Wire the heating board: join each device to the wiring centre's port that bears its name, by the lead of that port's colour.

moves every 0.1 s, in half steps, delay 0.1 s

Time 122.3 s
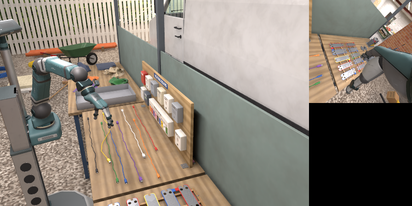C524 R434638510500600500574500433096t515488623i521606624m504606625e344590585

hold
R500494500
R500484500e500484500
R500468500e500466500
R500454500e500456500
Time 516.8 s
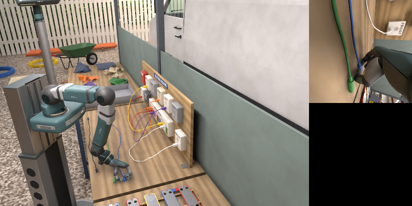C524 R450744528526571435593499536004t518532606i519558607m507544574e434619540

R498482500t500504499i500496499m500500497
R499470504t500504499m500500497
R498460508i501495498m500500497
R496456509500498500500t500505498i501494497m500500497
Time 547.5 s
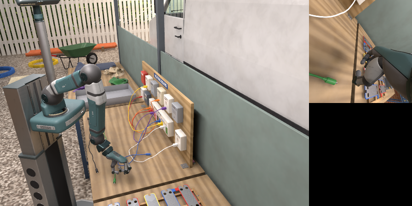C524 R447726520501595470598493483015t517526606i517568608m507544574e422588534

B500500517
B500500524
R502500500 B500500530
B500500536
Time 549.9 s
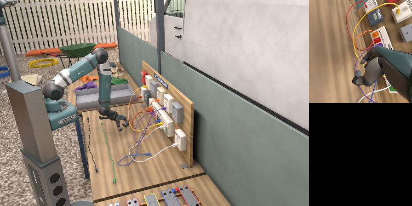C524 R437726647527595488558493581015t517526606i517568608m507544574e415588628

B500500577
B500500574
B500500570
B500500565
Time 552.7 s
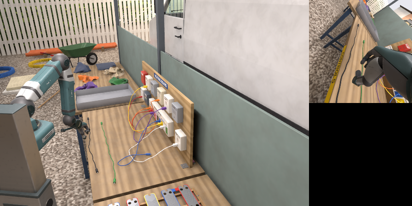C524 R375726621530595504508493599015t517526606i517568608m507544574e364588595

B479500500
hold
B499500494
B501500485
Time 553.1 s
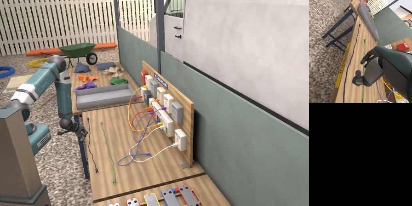C524 R375726616530595504508493599015t517526606i517568608m507544574e363588590

B500500472
R502498498 B500500462
R502500500 B500500452
R502500500500500500500 B500500443
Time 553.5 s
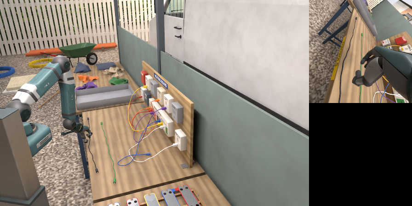C524 R386726610530595501518493598015t517526606i517568608m507544574e372588586

B500500435
B500500429
R500500498 B500500424
B500500421
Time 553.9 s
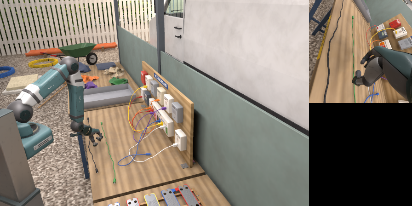C524 R404726599530595496535493593015t517526606i517568608m507544574e383588578

B500500419
B500500419
B500500420
B500500424
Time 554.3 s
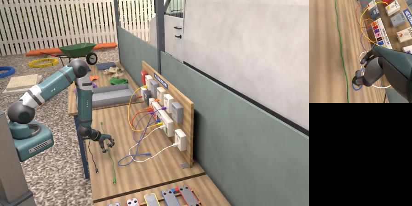C524 R424726578528595489556493582015t517526606i517568608m507544574e399588564

B500500429
B500500434
B500500442
R500500500 B500500451
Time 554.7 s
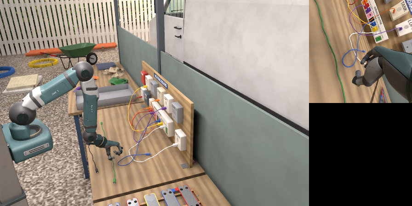C524 R437726557525595483572493569015t517526606i517568608m507544574e410588547

B500500461
B500500471
R500500500 B500500483
R500500502 B500500493
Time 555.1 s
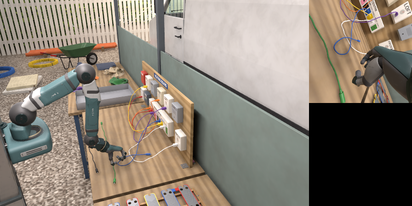C524 R442726545523595481579493561015t517526606i517568608m507544574e414588537

hold
hold
hold
R530496513495492495500
R557492529488482489500
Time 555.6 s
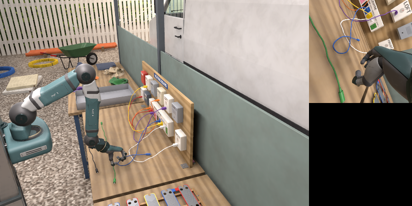C524 R442726545523595481579493561015t517526606i517568608m507544574e415588536

R572504544486476487500
R575518553485474485500
R571520562485472485500
R565512569485472485500
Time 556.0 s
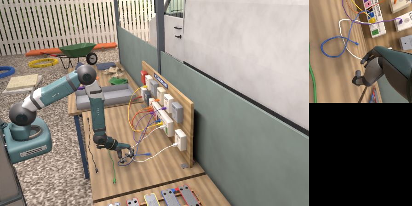C524 R458727554537590476566493575015t517526606i517568608m507544574e415593541

R560502574485472485500
R557494578485472483500
R552488581487472483500
R548482580487474483500
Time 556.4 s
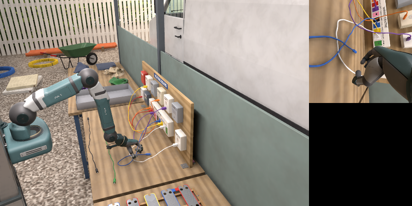C524 R472727570552582475549495587015t517526606i517568608m507544574e414598548

R539482574489476485500
R532486562491480486500
R527502547492484488500
R520518531492488490500
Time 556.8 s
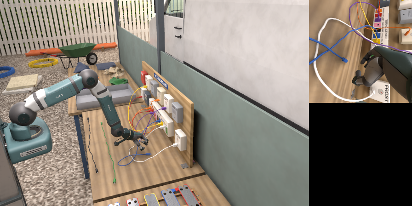C524 R481724584564574478534499594015t517526606i517568608m507544574e413601553

R510516519
hold
hold
hold
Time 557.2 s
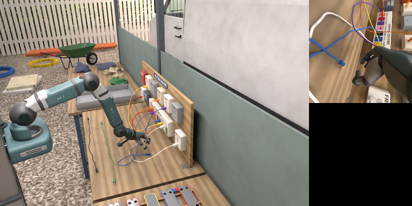C524 R483726588567571479530500596015t517526606i517568608m507544574e414604554

hold
R498524500
R497546497
R497554497
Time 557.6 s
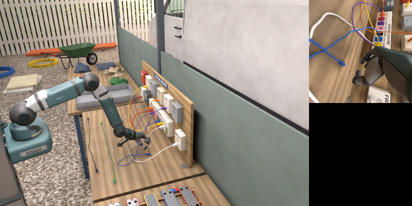C524 R483728588567571479530500595015t517526606i517568608m507544574e414605554

R500548498
R500542498500500498500
R502538500
R502532500
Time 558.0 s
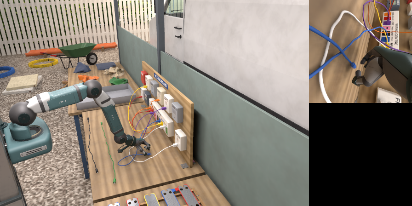C524 R483738587567571479530500595015t517526606i517568608m507544574e416615555

R504526501
R502516500
hold
Rt500498500i500499500
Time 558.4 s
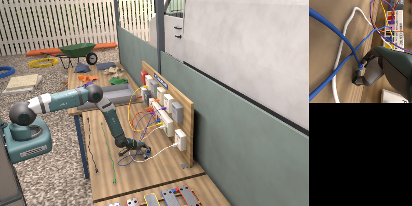C524 R483744587568570479530500595014t517526606i517567608m507544574e416621555

Rt500501500i500497499m500500499
Rt500505498i501494497m500500497
Rt501510497i502490496
R500500500t502511496i502489496m500500497
R500498500t501508498m500500497
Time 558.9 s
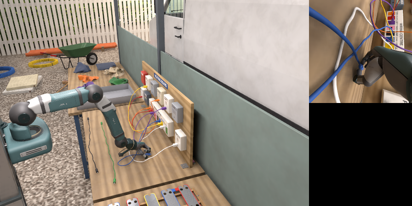C524 R483744587568571479530500595003t518533604i519559605m507544571e416621555

Rt500501500i500499500m500500497
Rt500500501i500499501m500500497
Rt500501500i500497500m500500497
Rt500503500m500500497
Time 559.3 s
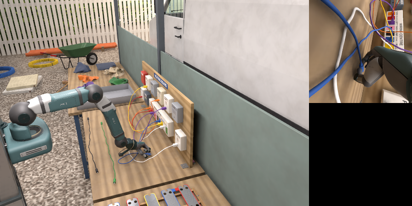C524 R483744587568571479530500595003t518533605i519559606m507544568e416621555

Ri500496499m500500497
Rt500504499i501495498m500500497
R500498498m500501498
R500492498
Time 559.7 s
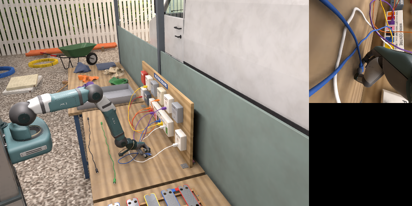C524 R483744587568571479530500595002t518534605i518559607m507544564e416621555

R500482498i501494498m500501499
R496470499
R494458501
R490456500
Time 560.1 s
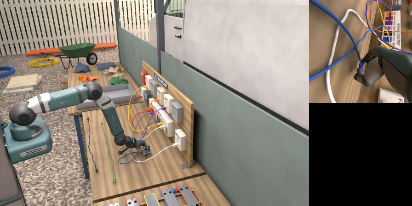C524 R482738587568571479530500595002t518534605i519558607m507545563e416615555

R492460498
R494476499
hold
hold
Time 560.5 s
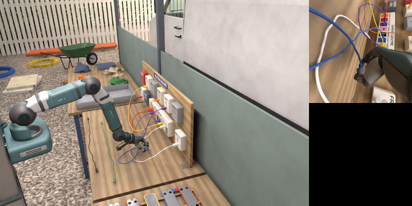C524 R481732587568571479529500596002t518534605i518558608m507545563e414609555

hold
hold
hold
R502500498
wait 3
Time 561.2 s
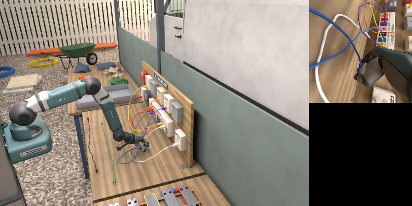C524 R481732587568571479530500596002t518534605i518558608m507545563e415609555

R505464495490494500500
R515428489477488501500
R524406483471484502500t500504499i501494496
R531404480469484502500t500503499
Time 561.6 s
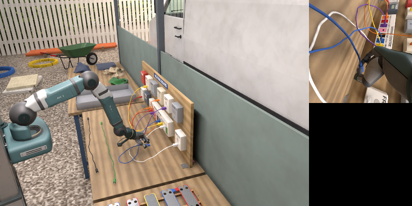C524 R483723585569568476524510597002t518534605i518558608m507545563e413602553

R533406478469482502500t500504499i501493496
R535408481469480502500t500506498i501492496
R536410483469480502500t500505498i501493496
R538412486471480502500t500504498i501494496
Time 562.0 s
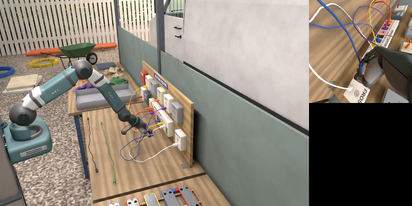C524 R490703581572562471511532594002t517534606i518558607m507545563e409586548

R537414489471478504500
R536416493471476502500t500503499
R537420498473476502500t500504499
R541426501475476503500
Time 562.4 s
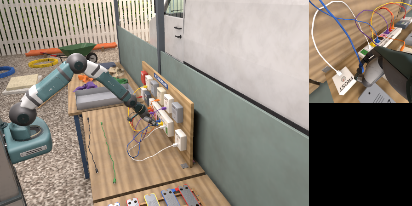C524 R498684580577557471494551586002t517534606i518558607m507545563e405577544

R546434506477476503500
R548444512477476501500t501506498i502493496
R548462514481478502500t501507497i502492495
R542480513487484501500t501508496i502491494
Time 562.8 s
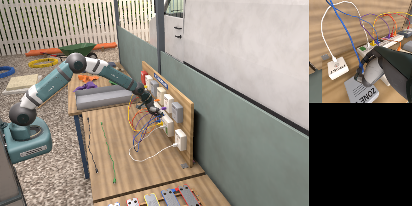C524 R508671582580554475479565573002t517534606i519558607m507545563e405577543

R527492508t501509496i502490494
R510498502498498500500t501510496i502489493
Rt500506498i500492495
Rt500503500i497495497
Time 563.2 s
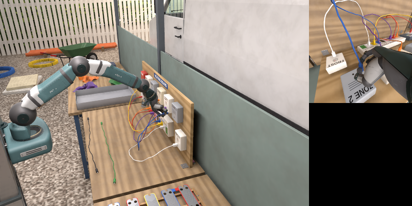C524 R512669583581554477475568569001t517535605i523557607m507545563e407581544

R500500500
Rt501503499
Rt501504498i501495497
hold
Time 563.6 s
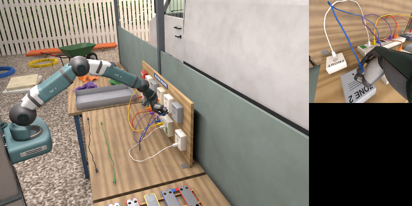C524 R512669583581553477475568569002t517534607i519557607m507545563e407581544

hold
hold
hold
hold
R510510492502504502500
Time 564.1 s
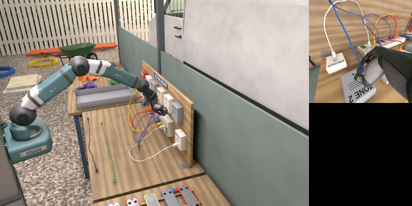C524 R512669583581553477475568569002t517534606i519557607m507545563e407581544

R518520483501510506500
R523522480500512508500
R522520482500510508500
R519514488500508508500
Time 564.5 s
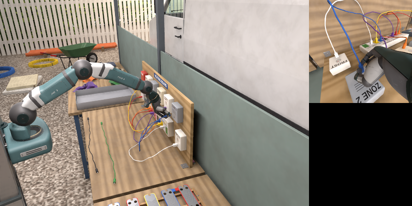C524 R516674580577558472476566571002t517534606i519557607m507545563e411587544

R518512492501508506500
R513508497
R508504502
R505502503
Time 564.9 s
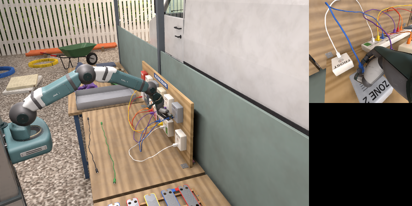C524 R519676579574560469477565572002t517534606i519557607m507545563e413591544

R505500503
R508500502
R510500502
R510500502t500506497i501493496
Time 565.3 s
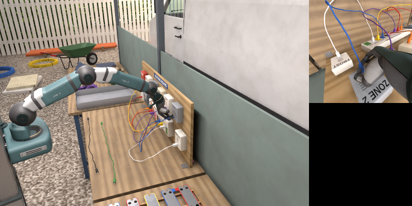C524 R520676579574560470477565572002t518534606i519557607m507545563e414593544

R510500502t500507497
R510500502t500508496i502492495
Rt500509496i502491495
Rt500510496i502490495
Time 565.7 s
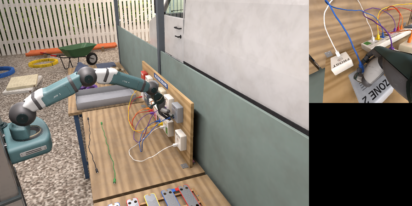C524 R521676579574560470477565572001t519534605i519557606m507545563e415594544

hold
hold
hold
R510498500t500516492i503485490
